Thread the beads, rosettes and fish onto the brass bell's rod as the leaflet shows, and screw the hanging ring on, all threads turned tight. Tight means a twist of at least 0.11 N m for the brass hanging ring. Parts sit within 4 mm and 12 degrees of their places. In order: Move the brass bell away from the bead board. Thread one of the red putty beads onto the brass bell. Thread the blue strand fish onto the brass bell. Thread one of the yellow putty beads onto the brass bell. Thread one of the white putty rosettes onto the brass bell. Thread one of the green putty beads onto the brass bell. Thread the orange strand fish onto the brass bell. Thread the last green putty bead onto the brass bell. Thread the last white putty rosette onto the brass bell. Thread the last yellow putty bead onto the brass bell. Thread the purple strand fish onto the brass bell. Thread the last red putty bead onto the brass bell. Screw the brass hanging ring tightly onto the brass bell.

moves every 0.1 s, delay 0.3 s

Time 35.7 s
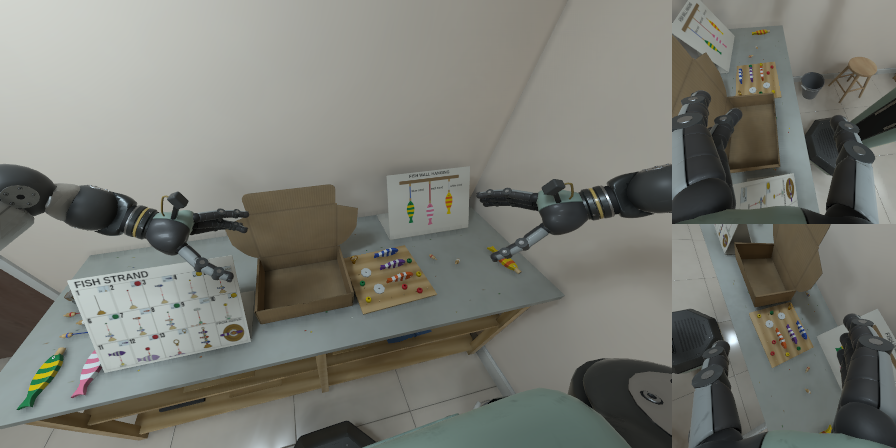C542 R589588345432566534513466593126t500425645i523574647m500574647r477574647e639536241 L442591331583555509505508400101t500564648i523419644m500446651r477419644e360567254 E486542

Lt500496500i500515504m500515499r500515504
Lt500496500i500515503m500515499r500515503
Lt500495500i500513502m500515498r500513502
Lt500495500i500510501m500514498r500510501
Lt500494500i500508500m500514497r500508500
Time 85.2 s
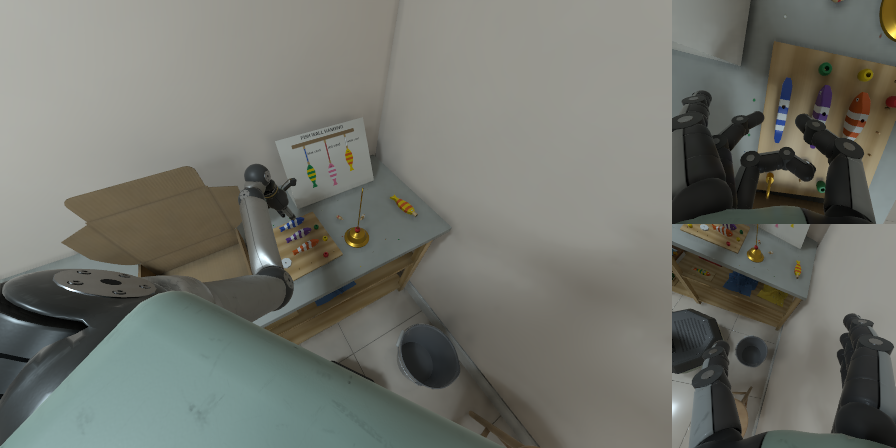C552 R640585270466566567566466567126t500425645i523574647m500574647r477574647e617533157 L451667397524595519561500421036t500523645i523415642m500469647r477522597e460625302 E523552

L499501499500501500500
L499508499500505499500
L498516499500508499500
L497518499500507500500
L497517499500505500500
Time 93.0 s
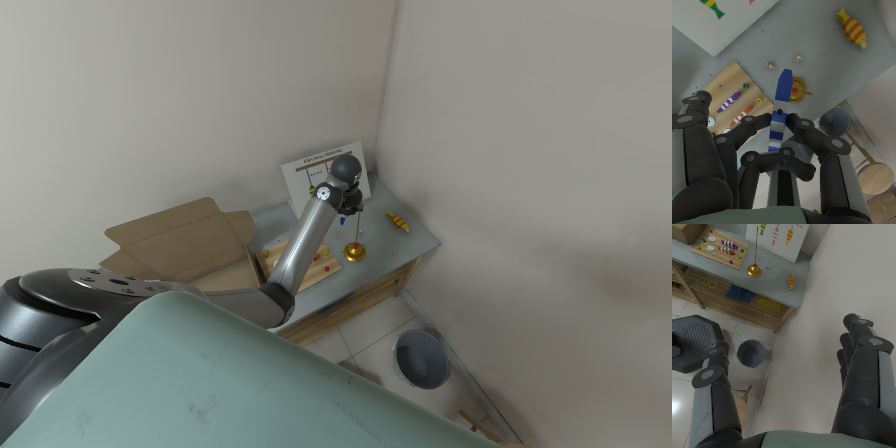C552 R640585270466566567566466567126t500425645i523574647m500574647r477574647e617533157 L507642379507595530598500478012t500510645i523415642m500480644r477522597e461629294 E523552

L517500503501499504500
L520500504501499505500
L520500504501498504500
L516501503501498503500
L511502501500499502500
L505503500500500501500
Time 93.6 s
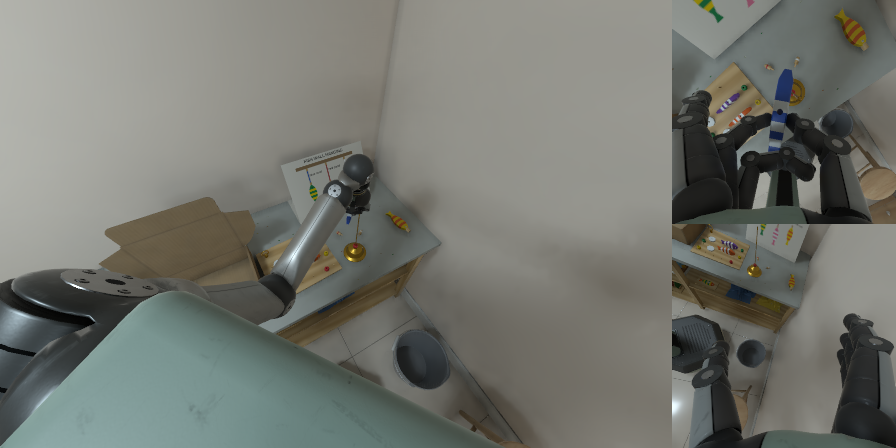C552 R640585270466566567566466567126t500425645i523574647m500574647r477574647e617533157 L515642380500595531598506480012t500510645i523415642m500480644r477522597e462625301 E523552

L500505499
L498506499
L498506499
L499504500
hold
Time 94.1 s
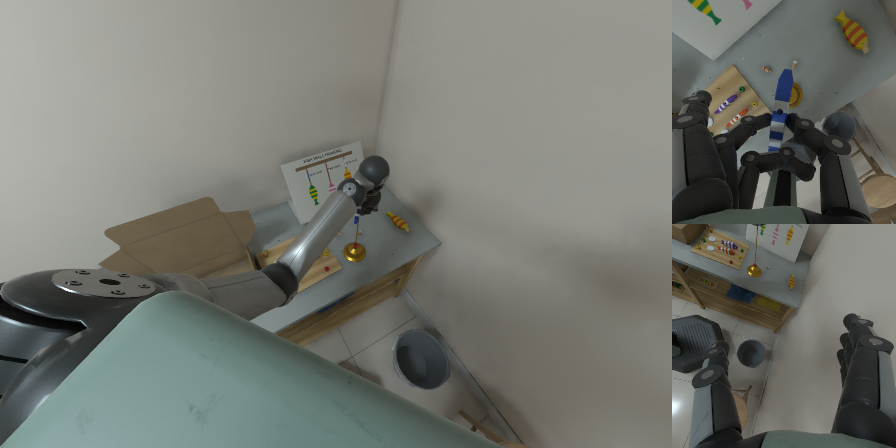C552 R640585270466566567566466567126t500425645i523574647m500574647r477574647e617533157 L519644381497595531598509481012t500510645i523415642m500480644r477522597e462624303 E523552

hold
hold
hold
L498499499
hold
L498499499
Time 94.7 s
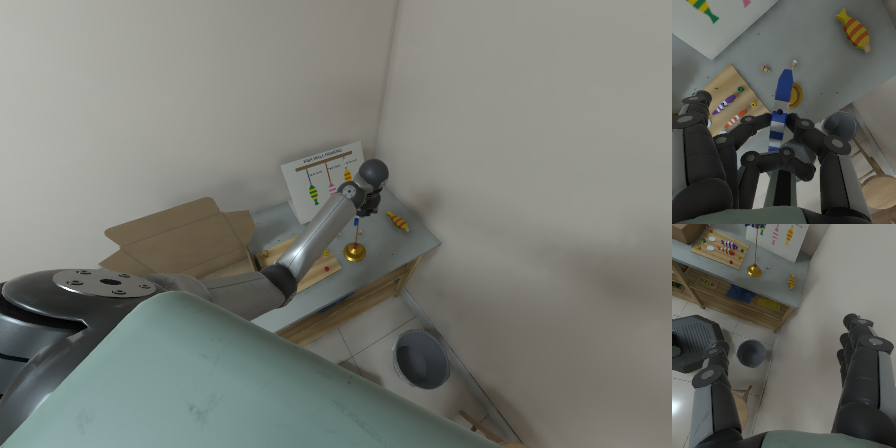C552 R640585270466566567566466567126t500425645i523574647m500574647r477574647e617533157 L519646381497595531598509481012t500510645i523415642m500480644r477522597e462624303 E523552

hold
L498499499
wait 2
L499501499502499502500
L499505499504498504500
L498511500503499503500
L498515500
L497516499500502500500
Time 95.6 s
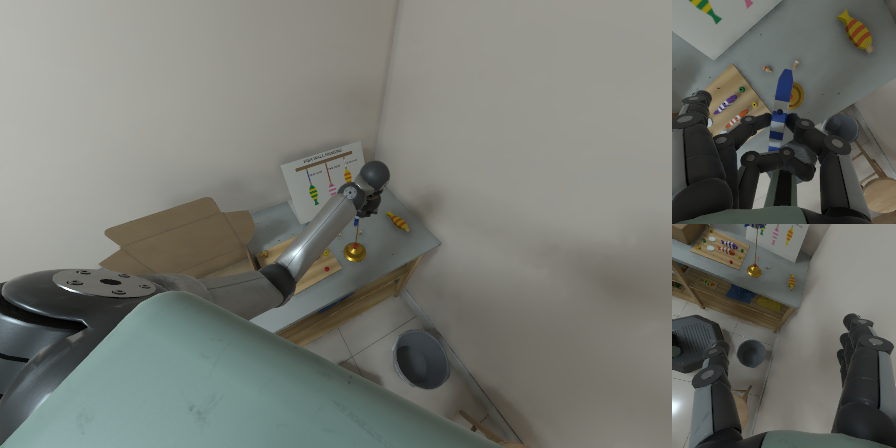C552 R640585270466566567566466567126t500425645i523574647m500574647r477574647e617533157 L519647381495594533598512482012t500510645i523415642m500480644r477522597e461624303 E523552

L497517499500506500500
L497522499500511500500
L496526499500515500500
L496524499503515498500
L496521499507512496500
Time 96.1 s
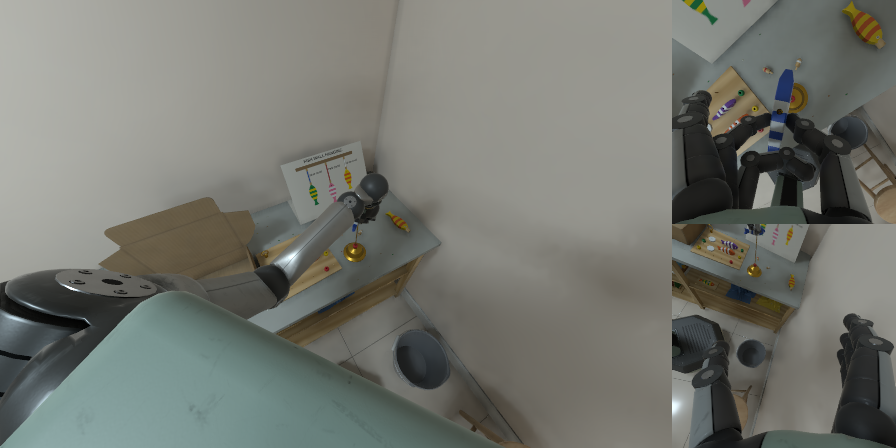C552 R640585270466566567566466567126t500425645i523574647m500574647r477574647e617533157 L519658381496594535596514474012t500510645i523415642m500480644r477522597e456626302 E523552

L495517498511510493500
L496512498513508491500e460504493
L496512498514507491500e454499499
L496512499514507491500e454494502
L496513499514507491500e458492502
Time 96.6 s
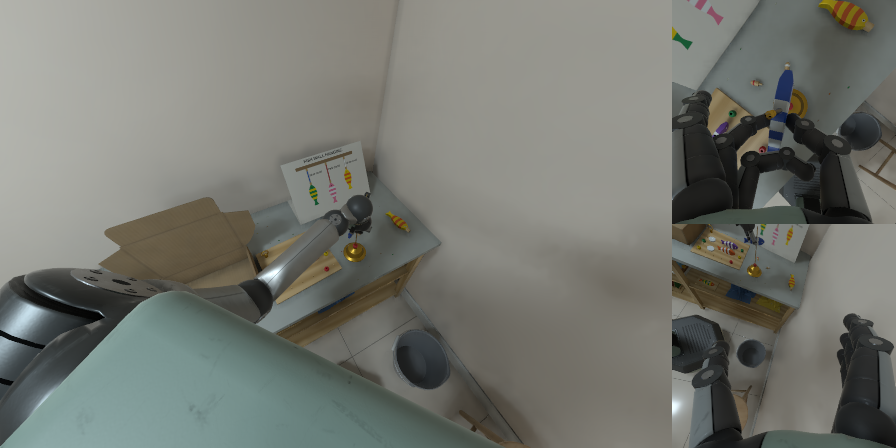C552 R640585270466566567566466567126t500425645i523574647m500574647r477574647e617533157 L518668381512587548589512456012t500510644i523415642m500480644r477522597e442630295 E523552

L496514499513508491500e464492501
L495520500509512493500e474494499
L495527501504515496500e484496499
L495530501502517498500t500502501
L495529501501518498500t500503501
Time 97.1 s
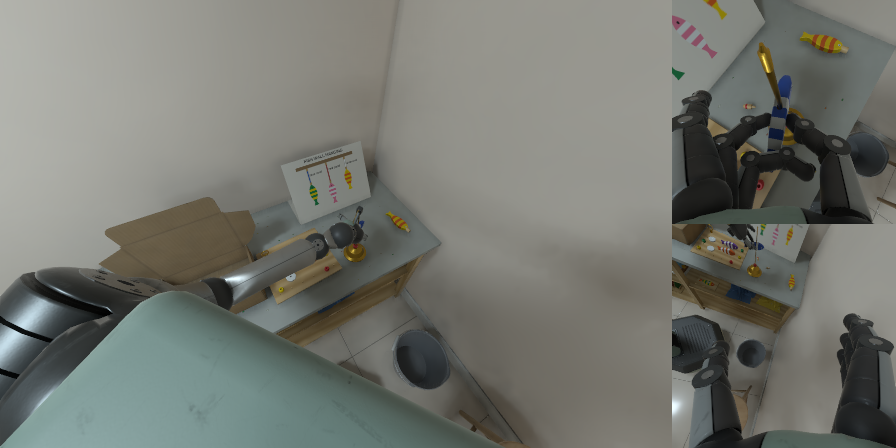C552 R640585270466566567566466567126t500425645i523574647m500574647r477574647e617533157 L517677381533571562582511444012t500510644i523415642m500480644r477522597e422627296 E523552

L495528502501518498500t500504501
L496525501501515498500
L496520500501512498500t500499500
L497514499500508499500t500497499
L498511499
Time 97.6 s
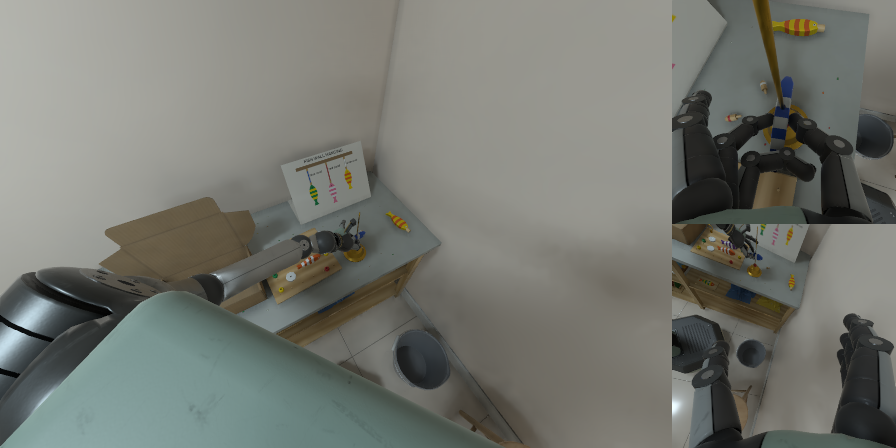C552 R640585270466566567566466567126t500425645i523574647m500574647r477574647e618533157 L516693382553568550561511422014t500514646i523415642m500483644r477522597e419625298 E523552

L498509499500501499500t500495498
Lt500493498
Lt500491497r500499502
Lt500490496
L498502499t500490496r500499504
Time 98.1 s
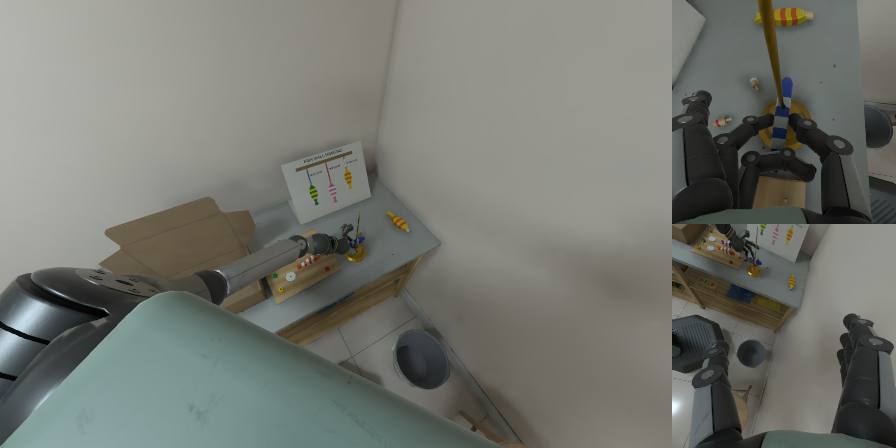C552 R640585270466566567566466567126t500425645i523574647m500574647r477574647e617533157 L516698382557567546555510417013t500513645i523415642m500483644r477522596e421624299 E523552

Lt500503498i500493496m500496499r500499504
L498502500m500497499
Li500493495m500497499
Lt500505499i500493495m500496500r500500501
Lt500508501i500493495m500495500r500499500
Lt500509502i500493495m500494501r500499500
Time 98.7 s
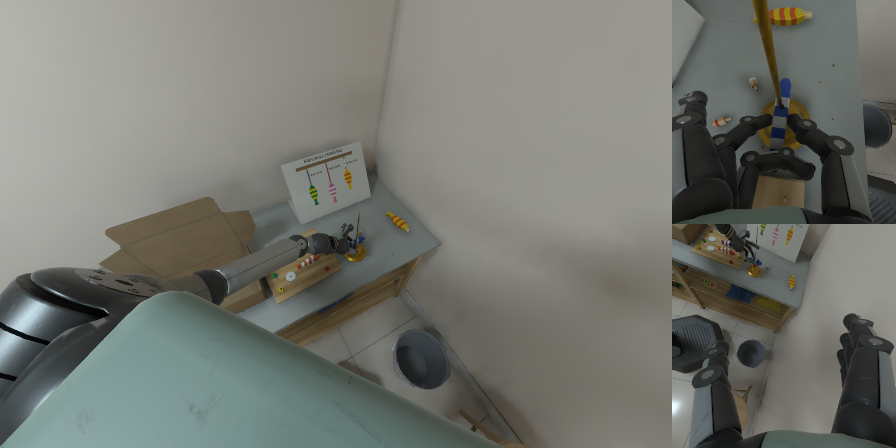C552 R640585270466566567566466567126t500425645i523574647m500574647r477574647e618533157 L516698382557568546555510417016t500513644i523410639m500479643r477521599e421624299 E523552

Li500494495m500494501
Lm500494500r500500501
Li500497497m500495500r500500501
Li500497497
hold
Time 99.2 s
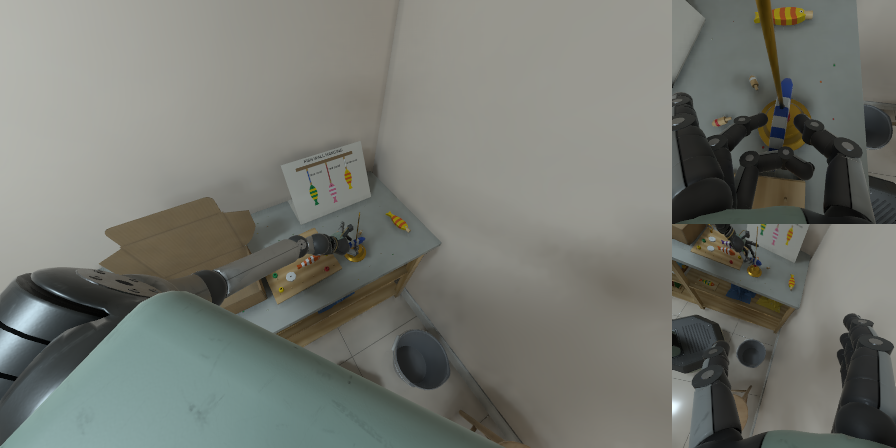C552 R640585270466566567566466567126t500425645i523574647m500574647r477574647e618533157 L516698382557568546555510417031t500522645i523401632m500473644r477521598e421624299 E523552

hold
L493493494
L487486488e479495495
L483480485m500499501
L480478482499500501500m500499502
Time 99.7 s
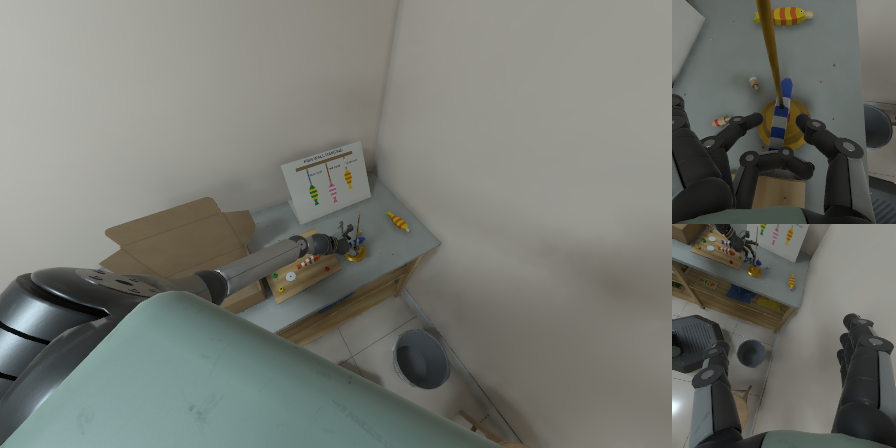C552 R640585270466566567566466567126t500425645i523574647m500574647r477574647e618533157 L516698382557568546555510417037t500523645i523397628m500468644r477521599e421624299 E523552

L472480484494497505500m500500502
L465485488488494510500
L462497500484492513500m500500501
L461508512483491514500
L471518515485492513500
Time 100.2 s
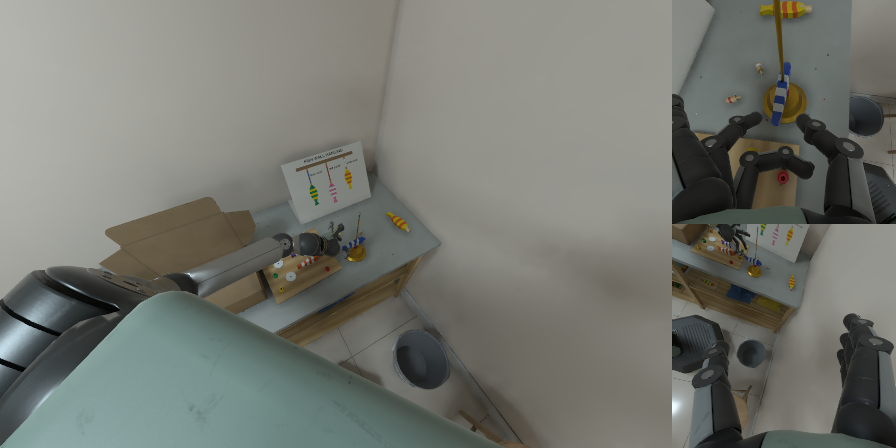C552 R640585270466565567566466567126t500425645i523574647m500574647r477574647e618533157 L504689373552573544558508419038t500523645i523397628m500467646r477521599e407620296 E523552

L482522513488493512500
L491518506492495508500e522499517
L495511502495497505500
L497506500497498503500
L498503499
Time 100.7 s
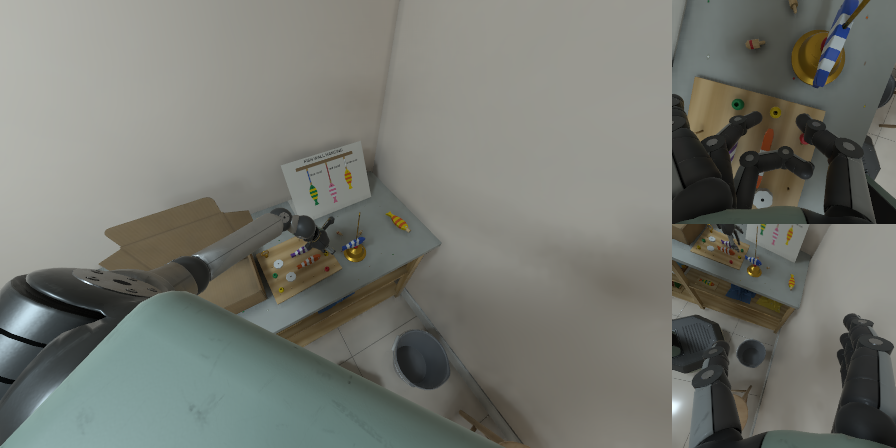C552 R640585270466566567566466567126t500425645i523574647m500574647r477574647e618533156 L488697377527592527568502427039t500523645i523397628m500467646r477521599e414617305 E523552

L499501500
hold
hold
hold
hold
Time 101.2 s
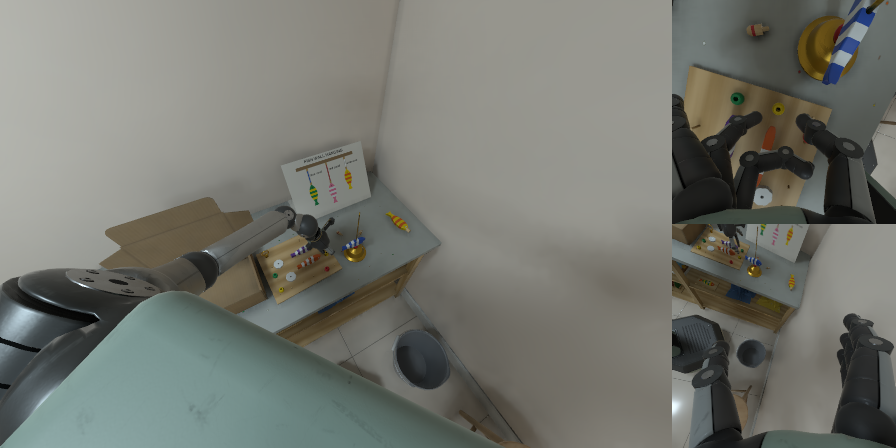C552 R640585270466566567566466567126t500425645i523574647m500574647r477574647e618533157 L487699378524594525570501428039t500523645i523397628m500467646r477521599e416617307 E523552

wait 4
Lt500490500r500501499
Lr500501498
hold
hold
hold
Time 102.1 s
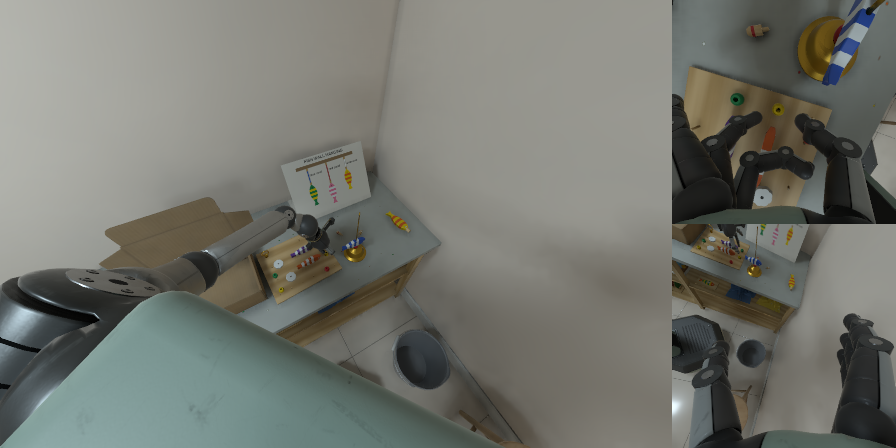C552 R640585270466566567566466567126t500425645i523574647m500574647r477574647e618533157 L487699378524594525569501428033t500518645i523397628m500467646r477521598e416617307 E523552

hold
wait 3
L500509499
L500519500
L500522500
L499521501
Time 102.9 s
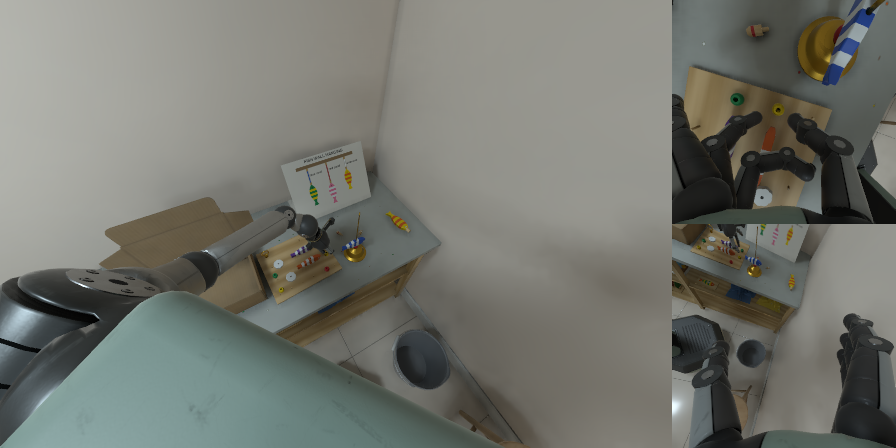C552 R640585270466566567566466567126t500425645i523574647m500574647r477574647e618533157 L488700378524594525569502428029t500513645i523397628m500467646r477522597e416617307 E523552

L500518499
L499514499
L498511499
L499509499
L499505500
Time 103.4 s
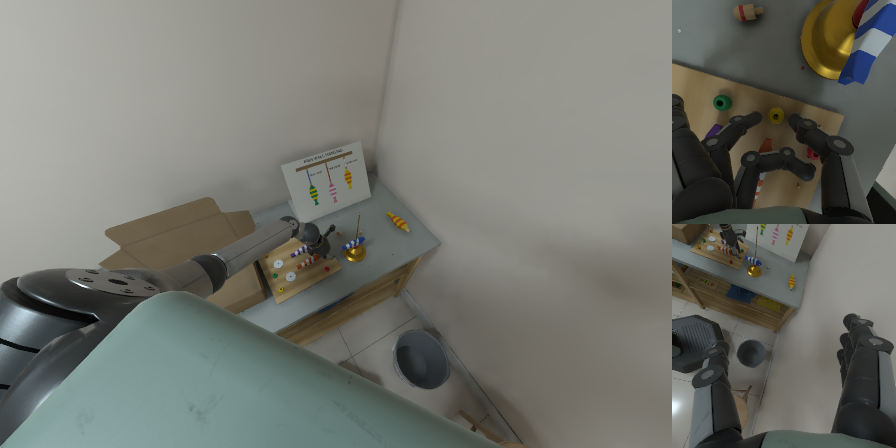C552 R640585270466566567566466567126t500425645i523574647m500574647r477574647e618533157 L488712378524594525569501428029t500513645i523397628m500467646r477522597e421620306 E523552

L499502500
hold
hold
Lm500505500
Lm500504501
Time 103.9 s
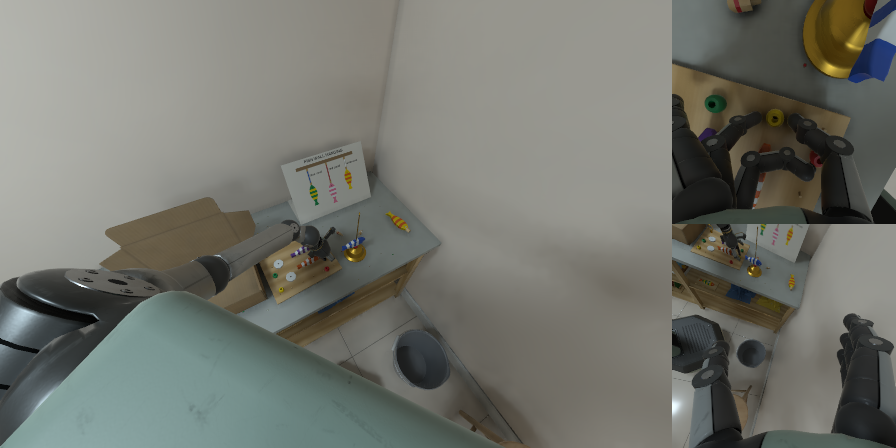C552 R640585270466566567566466567126t500425645i523574647m500574647r477574647e618533157 L488714379524594525569501428028t500513645i523397628m500467646r477522597e422620307 E523552

Lm500504501
Lm500504500
Lm500505500
Lm500505500
Lm500505500
Lm500505499
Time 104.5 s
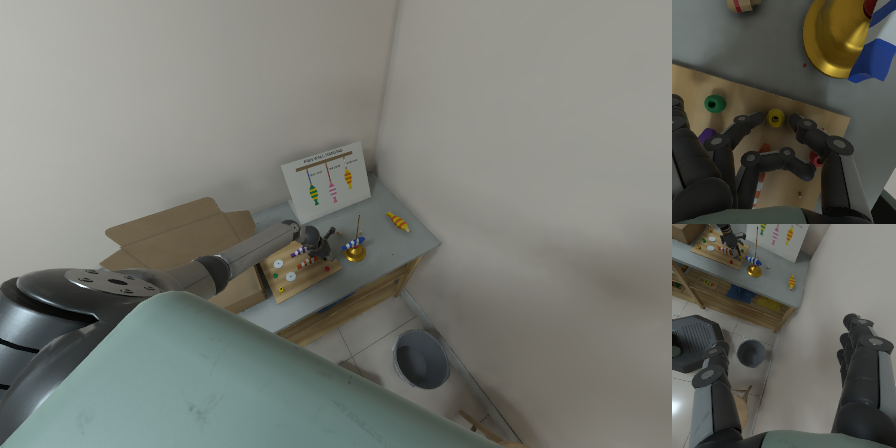C552 R640585270466566567566466567126t500425645i523574647m500574647r477574647e618533157 L488714379524594525569501428023t500513645i523397628m500472647r477522597e422620307 E523552

Lm500506499
Lt500501501m500507499
hold
Lm500507498
L499501499
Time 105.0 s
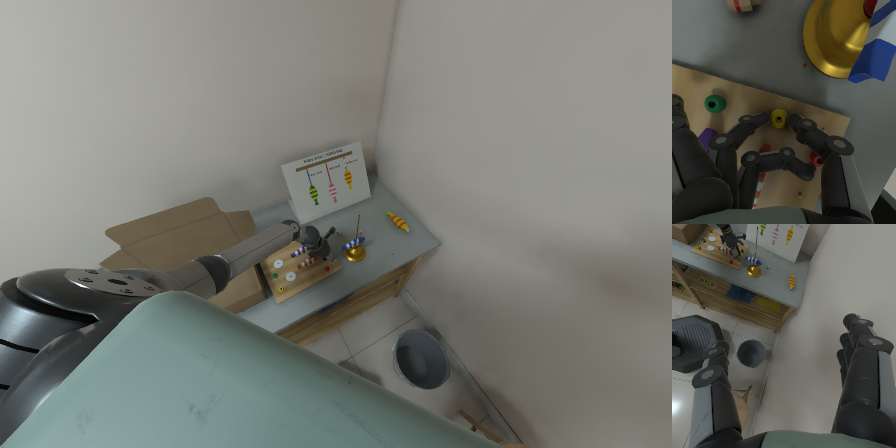C552 R640585270466566567566466567126t500425645i523574647m500574647r477574647e618533157 L488714379524594525569501428018t500513645i523397628m500477647r477522597e422620307 E523552

L499495499t500499500
L499487499
L499476500t500497499m500504499
L500469498499501501500t500495497e493493507
L503465497493507505500t500493496m500503499
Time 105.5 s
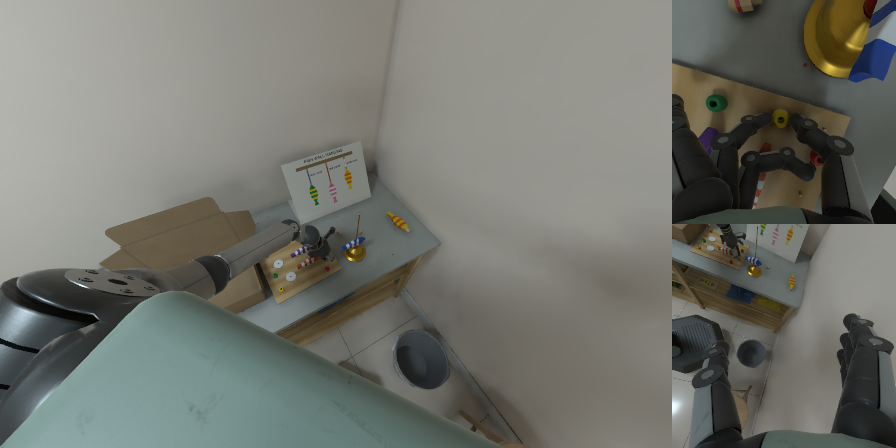C552 R640585270466566567566466567126t500425645i523574647m500574647r477574647e618533157 L488713378524594525569501428018t500515646i523397628m500479646r477522597e422620306 E523552

L506462497487514508500t500493496
L508461500484518508500t500493496m500503499
L510461501482520507500t500494498e546463548
L510463502485517505500e536450550
L505468503489513503500e523446542
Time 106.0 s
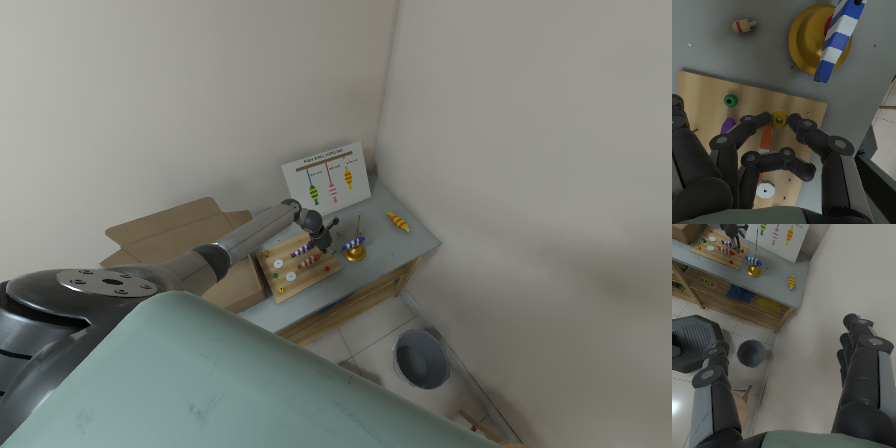C552 R640585270466566567566466567126t500425645i523574647m500574647r477574647e618533157 L490695377519598511559498419017t500512644i523397628m500477647r477522597e428613318 E523552

L500473503491510502500e520451532
L501473505492510501500e525454526
L504469508494511499500e526455522
L508457515496514496500e525452518
L513448521500515493500e518453514
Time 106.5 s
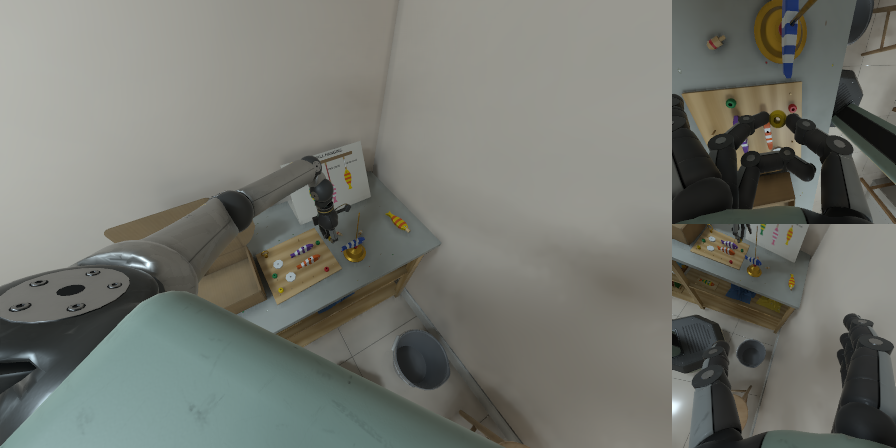C552 R640585270466566567566466567126t500425645i523574647m500574647r477574647e617533156 L494678378511598485536481409017t500511644i523397628m500476647r477522597e441588337 E523552

L517447524507514489500e496456511
L518455522512512487500e478466505
L520465518515509486500e472479502
R497498499 L520475513514506488500e477493499
L515485508510503492500
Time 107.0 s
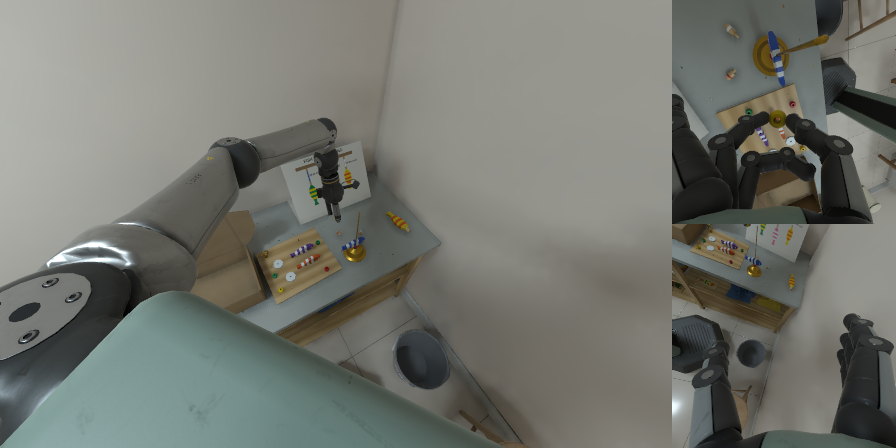C552 R640585270466566567566466567126t500425645i523574647m500574647r477574647e616533156 L501654388519597484509482402017t500511644i523397628m500476647r477522597e440564344 E523552

L511492505506502495500
L506496502503501497500
L502498500502500498500
L499499499501500499500
hold
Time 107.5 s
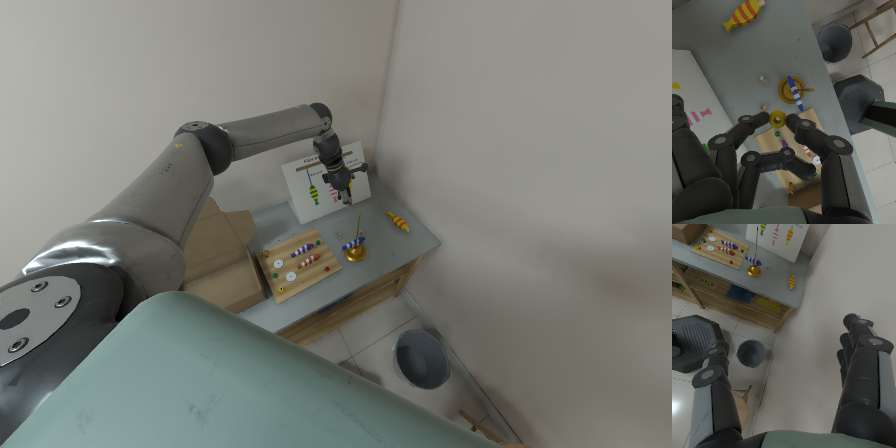C552 R640585270466566567566466567126t500425645i523574647m500574647r477574647e618533157 L510644394533594499499500400017t500511644i523397628m500476647r477522597e434562344 E523552

hold
hold
L504500492
L509500483
L511500479
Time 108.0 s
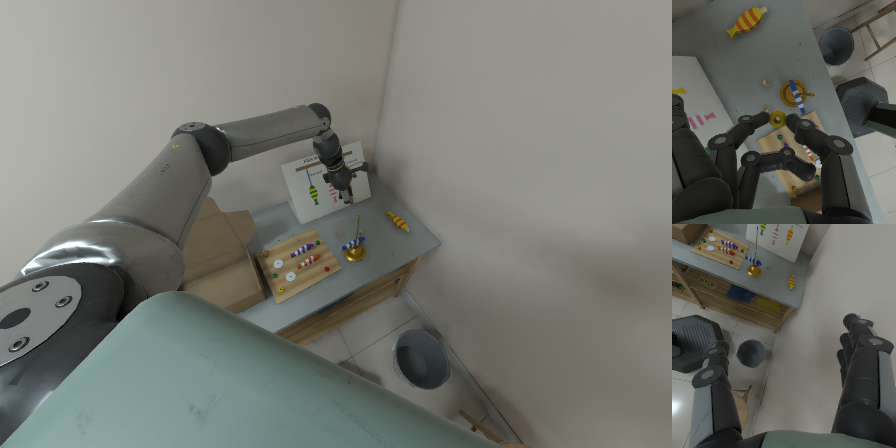C552 R640585270466566567566466567126t500425645i523574647m500574647r477574647e617533156 L511644394534594501498502400017t500511644i523397628m500476647r477522597e433562344 E523552

L511500479
L510500481
L508501485
L504504491
L500507497
